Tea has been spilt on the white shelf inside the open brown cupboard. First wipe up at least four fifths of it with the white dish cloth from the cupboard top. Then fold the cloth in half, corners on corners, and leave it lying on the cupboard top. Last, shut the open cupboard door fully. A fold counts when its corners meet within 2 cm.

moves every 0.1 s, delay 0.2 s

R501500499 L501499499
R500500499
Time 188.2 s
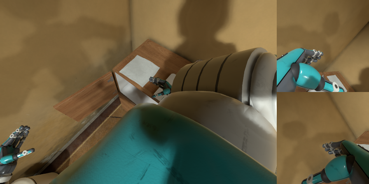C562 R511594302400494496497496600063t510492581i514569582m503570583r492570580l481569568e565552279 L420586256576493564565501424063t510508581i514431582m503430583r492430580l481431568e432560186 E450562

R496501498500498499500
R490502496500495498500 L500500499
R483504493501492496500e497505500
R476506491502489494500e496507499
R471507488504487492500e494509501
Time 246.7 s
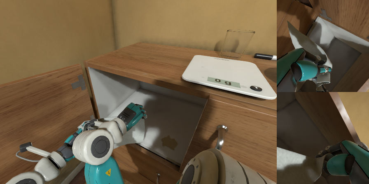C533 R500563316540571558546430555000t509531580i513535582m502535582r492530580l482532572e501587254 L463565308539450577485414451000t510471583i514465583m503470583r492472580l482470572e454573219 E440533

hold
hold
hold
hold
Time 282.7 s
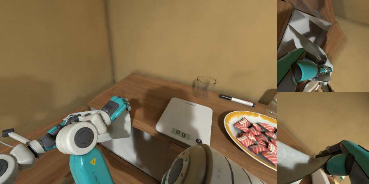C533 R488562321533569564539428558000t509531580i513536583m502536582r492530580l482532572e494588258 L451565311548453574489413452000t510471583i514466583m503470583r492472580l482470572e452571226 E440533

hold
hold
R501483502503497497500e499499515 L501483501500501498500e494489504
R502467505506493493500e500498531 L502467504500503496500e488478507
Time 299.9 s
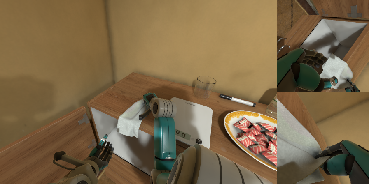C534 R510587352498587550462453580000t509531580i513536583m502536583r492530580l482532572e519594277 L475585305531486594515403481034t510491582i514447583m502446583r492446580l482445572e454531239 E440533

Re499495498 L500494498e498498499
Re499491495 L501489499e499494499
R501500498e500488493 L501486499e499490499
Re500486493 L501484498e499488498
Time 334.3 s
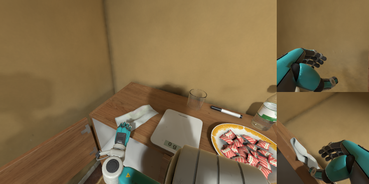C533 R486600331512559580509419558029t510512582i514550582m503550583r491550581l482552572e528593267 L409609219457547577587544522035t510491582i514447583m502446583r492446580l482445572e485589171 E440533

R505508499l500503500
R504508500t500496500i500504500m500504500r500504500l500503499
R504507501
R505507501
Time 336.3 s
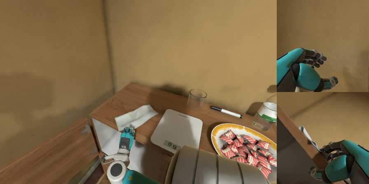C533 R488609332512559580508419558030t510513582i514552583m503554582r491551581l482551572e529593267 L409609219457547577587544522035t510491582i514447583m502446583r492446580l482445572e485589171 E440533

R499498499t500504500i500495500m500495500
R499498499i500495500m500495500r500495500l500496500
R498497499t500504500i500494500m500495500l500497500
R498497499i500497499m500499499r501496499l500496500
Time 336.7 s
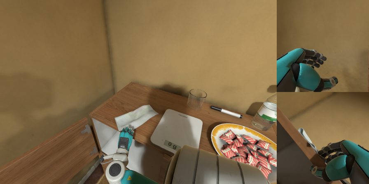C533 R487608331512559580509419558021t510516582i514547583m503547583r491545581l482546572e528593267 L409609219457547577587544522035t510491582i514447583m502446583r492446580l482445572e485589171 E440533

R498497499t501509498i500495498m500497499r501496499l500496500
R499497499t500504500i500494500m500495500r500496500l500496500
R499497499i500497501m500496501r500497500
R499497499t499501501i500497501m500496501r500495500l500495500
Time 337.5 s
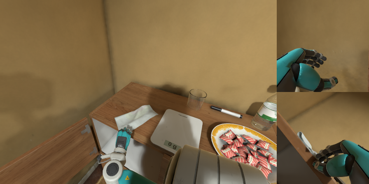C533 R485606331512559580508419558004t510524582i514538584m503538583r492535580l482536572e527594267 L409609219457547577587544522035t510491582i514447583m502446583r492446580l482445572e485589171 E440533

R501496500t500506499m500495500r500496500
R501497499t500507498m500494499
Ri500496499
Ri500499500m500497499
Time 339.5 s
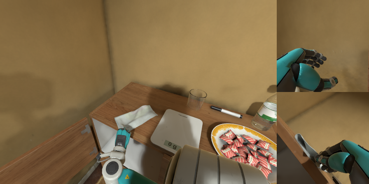C533 R485604331512559580508419558000t510534581i513537584m503533584r492529580l483530572e527594267 L409609219457547577587544522035t510491582i514447583m502446583r492446580l482445572e485589171 E440533

R497492505500506501500e489500509
R495491507500507500500e486499511
R495492508500508500500e484499511
R495494509500508500500
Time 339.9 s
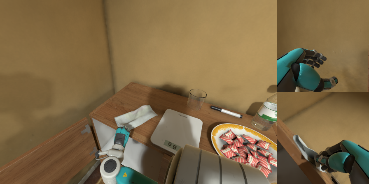C533 R484602332515559579512419558000t510534581i513537584m503533584r492529580l483530572e525594269 L409608219457547577587544522035t510491582i514447583m502446583r492446580l482445572e485589171 E440533

R494495510500507500500
R494496511500507500500
R495498511500507500500e483495512
R496499508500506500500e487495512
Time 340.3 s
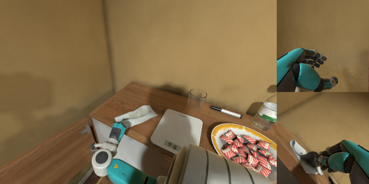C533 R482599336524559577518419556000t510534581i513537584m503533584r492529580l483530572e518593273 L409608219457547577587544522035t510491582i514447583m502446583r492446580l482445572e485589171 E440533

R497500505500504500500e490496509
R500502500500503500500e494498504
R502503497500503500500
R503504495
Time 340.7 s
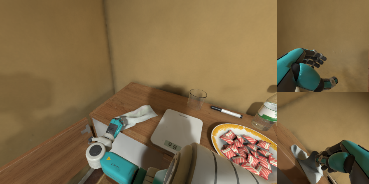C533 R480599340531559575522419554000t510534581i513537584m503533584r492529580l483530572e512591277 L410608219457547577587544522035t510491582i514447583m502446583r492446580l482445572e485589170 E440533

R503505494500502500500
hold
hold
hold
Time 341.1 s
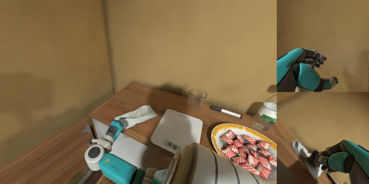C533 R481601338533559574524419554000t510534581i513537584m503533584r492529580l483530572e512592276 L410609219457547577587544522035t510491582i514447583m502446583r492446580l482445572e485589170 E440533

R507489505500499500500
R512480511500498500500
R514477514500498501500
R513477515500498500500
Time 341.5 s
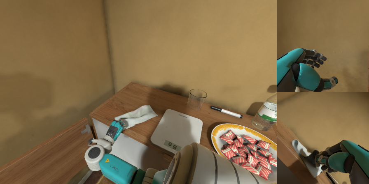C533 R482600339533559574524419554000t510534581i513537584m503533584r492529580l483530572e513592276 L410609219457547577587544522035t510491582i514447583m502446583r492446580l482445572e485589170 E440533

R511480519500497500500
R508484523501496500500
R504489528501496500500
R500493531500495500500
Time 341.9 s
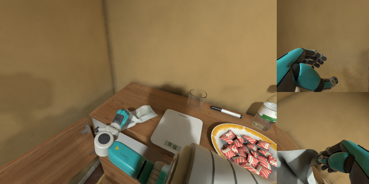C533 R487591346530559575522419555000t510534581i513537584m503533584r492529580l483530572e517590280 L410609219457547577587544522035t510491582i514447583m502446583r492446580l482445572e485589170 E440533

R497497531500495500500
R495501528500495500500
R493504525500495501500
R491507522500496501500
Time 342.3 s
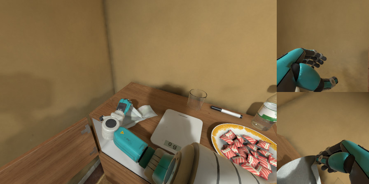C533 R487588358525559577518419556000t510534581i513537584m503533584r492529580l483530572e517587287 L409608219457547577587544522035t510491582i514447583m502446583r492446580l482445572e485589170 E440533

R490508520500496500500
R491508518500496500500
R495505511
hold
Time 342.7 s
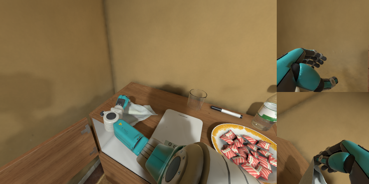C533 R483591369521559578515419557000t510534581i513537584m503533584r492529580l483530572e512582293 L410608219457547577587544522035t510491582i514447583m502446583r492446580l482445572e485589170 E440533

hold
R500498498
hold
hold
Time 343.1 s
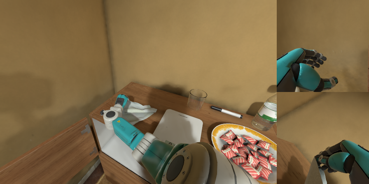C533 R482592372519559579514419557000t510534581i513537584m503533584r492529580l483530572e509580295 L410608219457547577587544522035t510491582i514447583m502446583r492446580l482445572e485589170 E440533

hold
hold
hold
hold
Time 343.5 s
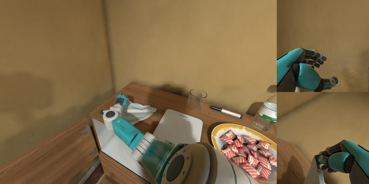C533 R481592372519559579514419557000t510534581i513537584m503533584r492529580l483530572e509580295 L410608219457547577587544522035t510491582i514447583m502446583r492446580l482445572e485589170 E440533

hold
hold
hold
hold
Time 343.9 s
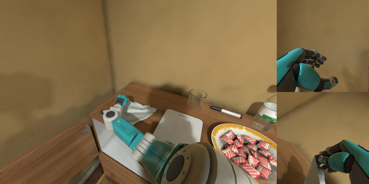C533 R482592372519559579514419557000t510534581i513537584m503533584r492529580l483530572e509580295 L410608219457547577587544522035t510491582i514447583m502446583r492446580l482445572e485589170 E440533

hold
hold
hold
hold
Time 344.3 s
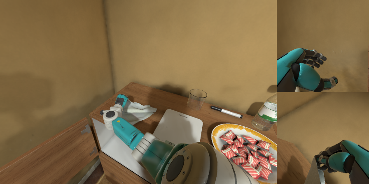C533 R482592372519559579514419557000t509534581i513537584m503533584r492529580l483530572e509580295 L410608219457547577587544522035t510491582i514447583m502446583r492446580l482445572e485589170 E440533

hold
hold
hold
hold
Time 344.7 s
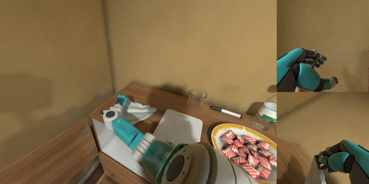C533 R482592372519559579514419557000t509535581i513537584m503533584r492529580l483530572e509580295 L410608219457547577587544522035t510491582i514447583m502446583r492446580l482445572e485589170 E440533

hold
hold
hold
hold
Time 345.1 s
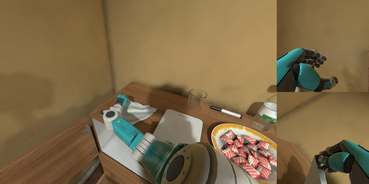C533 R481592372519559579514419557000t509535581i513536584m503533584r492529580l483530572e509580295 L410608219457547577587544522035t510491582i514447583m502446583r492446580l482445572e485589170 E440533

hold
R501499499
hold
hold
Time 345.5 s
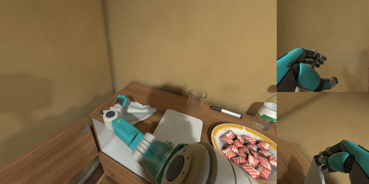C533 R481592372519559579514419557000t509535581i513536583m503533584r492529580l483530572e509580295 L410608219457547577587544522035t510491582i514447583m502446583r492446580l482445572e485589170 E440533

hold
hold
hold
hold
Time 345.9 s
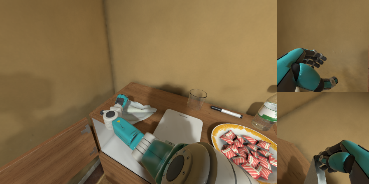C533 R482592372519559579514419557000t509536581i513534583m503535585r492529580l483530572e509580295 L410608219457547577587544522035t510491582i514447583m502446583r492446580l482445572e485589170 E440533

hold
hold
hold
hold
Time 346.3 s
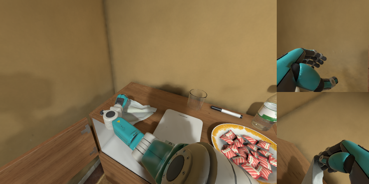C533 R482592372519559579514419557000t509536581i513534583m503537585r492529580l483530572e509580295 L410608219457547577587544522035t510491582i514447583m502446583r492446580l482445572e485589170 E440533

hold
hold
hold
hold
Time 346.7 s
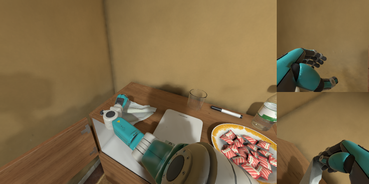C533 R482592372519559579514419557000t508536581i513534583m503537586r492529580l483530572e509580295 L410608219457547577587544522035t510491582i514447583m502446583r492446580l482445572e485589170 E440533

hold
hold
hold
hold
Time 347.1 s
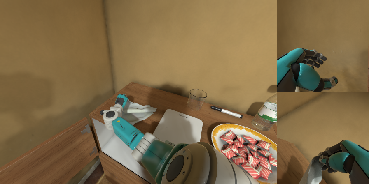C533 R482592372519559579514419557000t508536581i513533583m503537586r492529580l483530572e509580295 L410608219457547577587544522035t510491582i514447583m502446583r492446580l482445572e485589170 E440533

hold
hold
hold
hold
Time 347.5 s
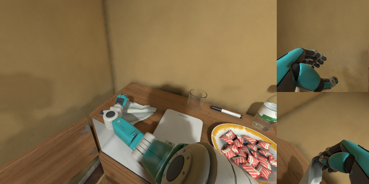C533 R482592372519559579514419557000t508536581i513533583m503537586r492529580l483530572e509580295 L410608219457547577587544522035t510491582i514447583m502446583r492446580l482445572e485589170 E440533

hold
hold
hold
hold
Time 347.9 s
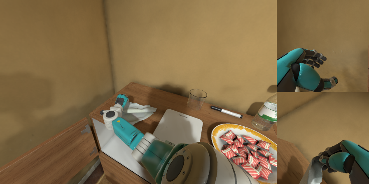C533 R482592372519559579514419557000t508536581i513533582m503537586r492529580l483530572e509580295 L410608219457547577587544522035t510491582i514447583m502446583r492446580l482445572e485589170 E440533

hold
hold
hold
hold
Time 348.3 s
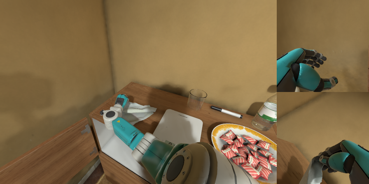C533 R482592372519559579514419557000t508536581i513533582m503537586r492529580l483530572e509580295 L410608219457547577587544522035t510491582i514447583m502446583r492446580l482445572e485589170 E440533

hold
hold
R500499487500502500500
R500500476500503500500
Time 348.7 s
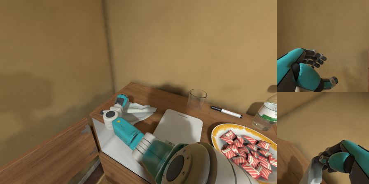C533 R482592372519559579514419557000t508536581i513533582m503537586r492529580l483530572e509580295 L410608219457547577587544522035t510491582i514447583m502446583r492446580l482445572e485589170 E440533

R500500472500504500500
R500500472500505500500
R500502471500505500500
R501504471500505500500
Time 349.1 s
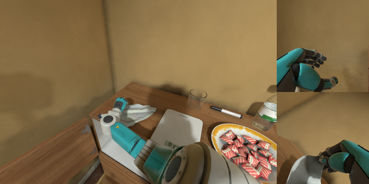C533 R481592364522559578516419557000t508536581i513533582m503537586r492529580l483530572e511584290 L410608219457547577587544522035t510491582i514447583m502446583r492446580l482445572e485589170 E440533

R501506470500505500500
R501508471501504500500
R501509473501504500500
R501509476500504500500
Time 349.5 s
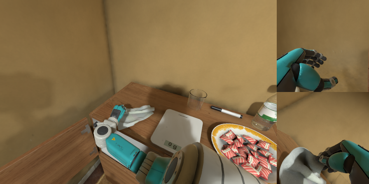C533 R481594352527559576520419556000t508536581i513533582m503537586r492529581l483530572e512588284 L410608219457547577587544522035t510491582i514447583m502446583r492446580l482445572e485589170 E440533

R501509480500503500500
R501509483500503500500
R501508485
R501507487500502500500
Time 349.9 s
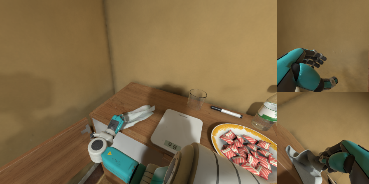C533 R481598342531559575523419554000t508536581i513533582m503537586r492529581l483530572e512591278 L410609219457547577587544522035t510491582i514447583m502446583r492446580l482445572e485589170 E440533

R501505492
R501502497
hold
Ri500491496
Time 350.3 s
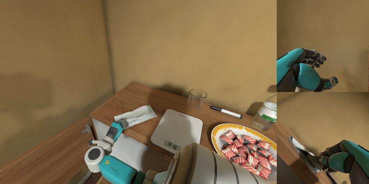C533 R481602337533558574525419553000t508536581i513532582m503538586r492529581l483530572e512592275 L410609219457547577587544522035t510491582i514447583m502446583r492446580l482445572e485589171 E440533

hold
hold
hold
R501498500
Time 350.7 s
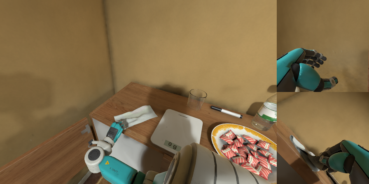C533 R481602337533559574525419553000t508536581i512533582m503538586r492529581l483530572e512592275 L410609219457547577587544522035t510491582i514447583m502446583r492446580l482445572e485589170 E440533

Rt504510496i501493497m500490495r500501500l499502500
R501497499t503496500i501501499m500499497r499507500l498508501
R501497499t502491501i501503500m500500497r499508500l499507500
R501497499t503483501i500512501m501508498r500512500l499513500
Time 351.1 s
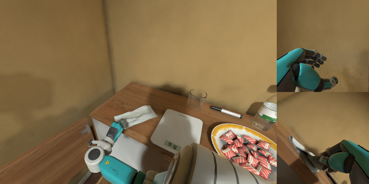C533 R481601337533559574525419553000t507535581i513533582m502538586r492529581l483530572e512592275 L410609219457547577587544522035t510491582i514447583m502446583r492446580l482445572e485589170 E440533

R500497500i500507501m501503498r500506500l500505500e500499504
R500497498t504477501i500513501m501509498r501508500l500509500
R500496496t501491500i500506500m500503499r501506500
R498496493t500495500i500507500m500505500r501508500l500507499
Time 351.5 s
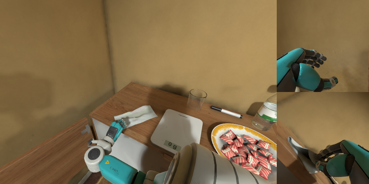C533 R481600337533559574525419553008t510523581i514540583m502543583r491540580l481542573e512592275 L410609219457547577587544522035t510491582i514447583m502446583r492446580l482445572e485589171 E440533

R498495491t499499501i500505500m500503501r500506500l501506499e500499500
R499492492499499500500e502499501
R502487494498499501500t499498500i500503500m500503500r500503500l500503500e504500500
R507482499496499502500
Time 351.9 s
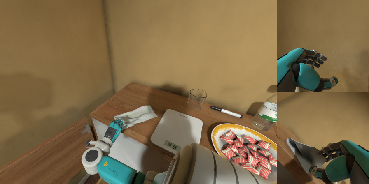C533 R480599334533559574525419553025t511513582i514547583m503548582r492548580l481549572e512592275 L410608219457547577587544522035t510491582i514447583m502446583r492446580l482445572e485589170 E440533

R513479505495498502500l500501500
R521482514493497503500t500499500
R529487523492497503500
R535491530491497503500
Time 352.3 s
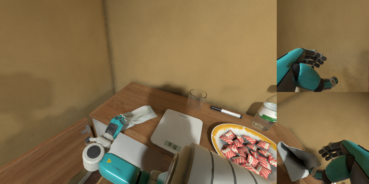C533 R483592334531563571525422558029t510511582i514550583m503551583r492551580l482552572e516592275 L410609219457547577587544522035t510491582i514447583m502446583r492446580l482445572e485589170 E440533

R539494534490497504500
R540497535490497504500
R538499534491497503500e524488517
R534502531494498502500
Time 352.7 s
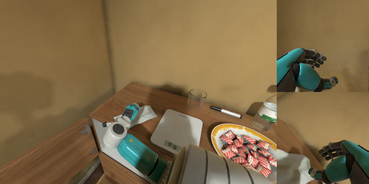C533 R496589346524574563526433569030t510511582i514550583m503551582r492551580l482552572e525590280 L409609219457547577587544522035t510491582i514447583m502446583r492446580l482445572e485589170 E440533

R531505529496499502500
R527509526
R523510522
R514506512
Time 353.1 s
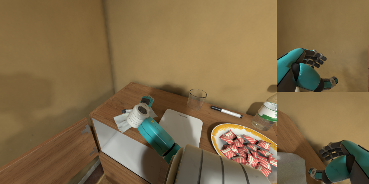C533 R511590360519581556526441576030t510511582i514550583m503551582r492551580l482552572e534585286 L409608219457547577587544522035t510491582i514447583m502446583r492446580l482445572e485589170 E440533

R505502503
hold
hold
hold
